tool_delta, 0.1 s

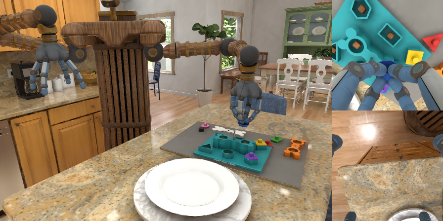R -478 191 988, 0 100 0, 100 0 -1, 195, tips 0 -110 179, 109 0 179, 0 109 179, -109 0 179. L 345 367 987, 0 100 0, 60 0 80, 12, tips 0 15 178, 16 0 178, 0 -17 178, -15 0 179. Base. Camera 543, -1 31 95, 100 3 0

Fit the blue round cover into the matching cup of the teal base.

R500500500500500500500r500500500 L510448501501501513488t500491495i486500492m500514492r515500491 B500500500
